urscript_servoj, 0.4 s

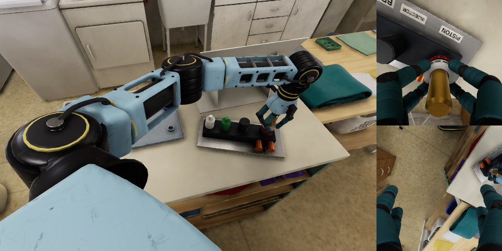R joints 138 7 -138 36 -33 110 108, 541 -180 488, 0 0 -100, 0 100 0, 112, tips 19 -66 131, 19 66 131, -19 66 131, -19 -66 131. L joints 76 21 -78 61 -106 90 12, 586 143 102, 0 1 -100, 89 -46 -1, 23, tips 19 20 130, 19 -19 130, -19 -19 130, -19 19 130. Torso joints 785. Base. Head 46 52. Camera 107 54 598, 42 44 -79, 72 -69 0
servoj([2.4142, 0.1194, -2.4172, 0.6241, -0.5717, 1.9216, 1.8823]) # right
rq_move(0) # right
set_thumb([0.019, -0.066, 0.131]) # right
set_index([0.019, 0.066, 0.131]) # right
set_middle([-0.019, 0.066, 0.131]) # right
set_ring([-0.019, -0.066, 0.131]) # right
servoj([1.3229, 0.3694, -1.3570, 1.0713, -1.8422, 1.5701, 0.2053]) # left
rq_move(203) # left
set_thumb([0.019, 0.020, 0.130]) # left
set_index([0.019, -0.019, 0.130]) # left
set_middle([-0.019, -0.019, 0.130]) # left
set_ring([-0.019, 0.019, 0.130]) # left
set_torso([0.785])
set_base([0.000, 0.000, 0.0000])
set_head([0.8057, 0.9071])

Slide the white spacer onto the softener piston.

rq_move(181) # left
set_thumb([0.019, 0.025, 0.130]) # left
set_index([0.019, -0.025, 0.130]) # left
set_middle([-0.019, -0.025, 0.130]) # left
set_ring([-0.019, 0.026, 0.130]) # left
set_head([0.8044, 0.9069])
